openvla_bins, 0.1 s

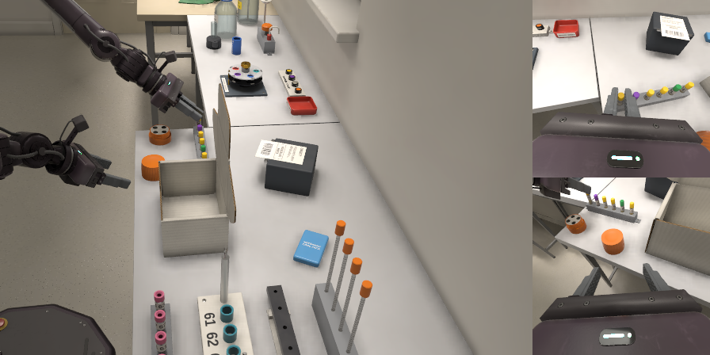R -341 -9 1153, 54 21 81, 65 50 -57, 78. L -183 -168 1369, 76 55 33, -9 60 -80, 11. Base. Camera 776, 7 -79 -60

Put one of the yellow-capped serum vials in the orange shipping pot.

128 128 128 128 128 128 181 127 117 119 128 130 129 1 128 128 128
